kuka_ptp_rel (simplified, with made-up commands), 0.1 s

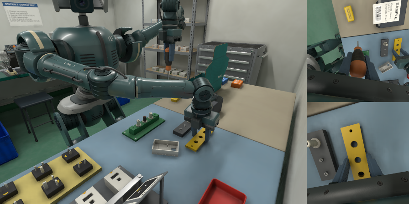R joints 78 -14 -79 30 -98 79 -49, 571 100 19, -1 22 -98, 100 1 -1, 41. L joints 137 57 -107 123 -57 96 134, 326 219 265, 0 -1 -100, 94 -34 0, 29. Torso joints 345. Base. Camera 775 -405 413, -59 68 -43, 76 65 -1

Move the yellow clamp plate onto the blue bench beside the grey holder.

R: PTP_REL {A1 -0.10, A2 -0.10, A3 -0.04, A4 -0.21, A5 -0.02, A6 -0.12, A7 -0.12}
R: GRIP(31.8)
L: GRIP(0.0)
